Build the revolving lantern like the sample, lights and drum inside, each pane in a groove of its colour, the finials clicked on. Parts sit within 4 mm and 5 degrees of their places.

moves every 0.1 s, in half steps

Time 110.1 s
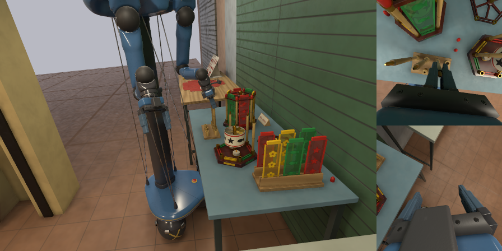C525 R460588435517585451426479436094e426574531 L530621575531595501505500400013e479567648

L498448494
L498456469498504501500
L501468442497506503500
L501480419497508505500
L499486403499508504500
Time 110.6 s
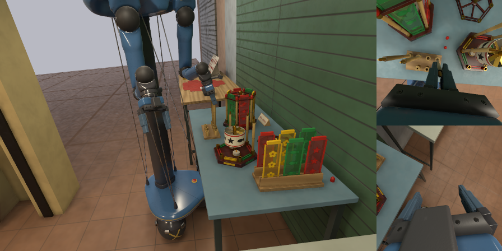C525 R460588435517585451426478437094e426574531 L530611564529596498501498400013e485571638

L498492397499506502500
L498496397497506503500
L498498399497506503500
L498498399497506503500
L498498397497506503500
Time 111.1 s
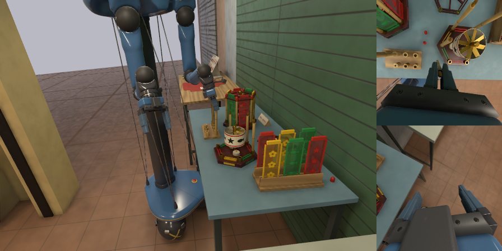C525 R460588435517585451426478437094e426574531 L530610532526596495495496400013e494574613

L498496397497506503500
L498496397497506503500
L500498399497506503500
L507498401497506503500
L518496402498506501500
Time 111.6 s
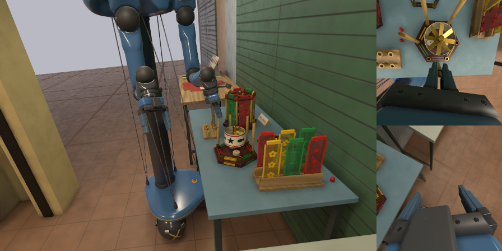C525 R460588434517585451426478437094e426574531 L530609507524597492490494401013e500570588

L531498407500506500500
L547500413499506498500
L563500424501506496500
L574500435502506493500
L570502453504506491500
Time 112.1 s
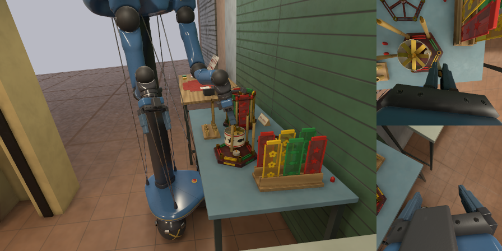C525 R460588434517585451426479437094e426574531 L546609482526596493484497401013e508558565

L558506470503506489500
L534520487502504493500
L512530499
L501524502499500498500
L499514502
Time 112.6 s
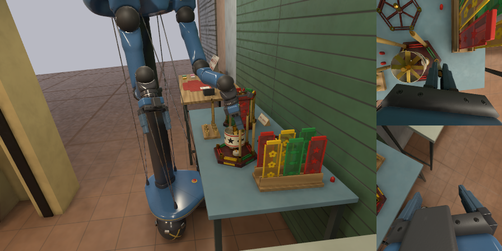C525 R460588435517585451426479436094e426574531 L552615479531595494481499402013e511553559

hold
hold
hold
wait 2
L500502500
L502504501
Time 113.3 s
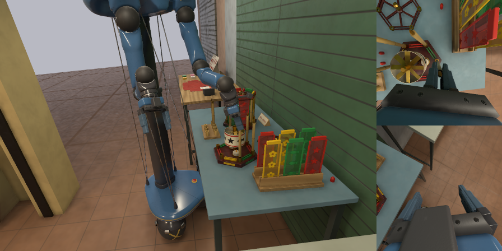C525 R460588435517585451426479436094e426574531 L552616480531595494481500402013e511553560

L502506501501500502500
L502510501
L500510500
L500512500
L500510500
